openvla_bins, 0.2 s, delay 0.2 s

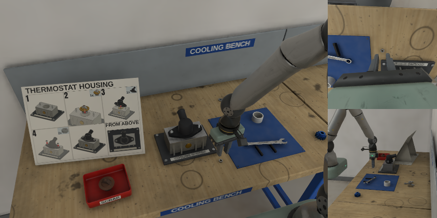R 218 156 951, 1 75 66, -92 26 -28, 20. Camera 1657, -1 -75 -66

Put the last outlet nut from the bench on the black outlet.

128 135 134 128 128 128 47
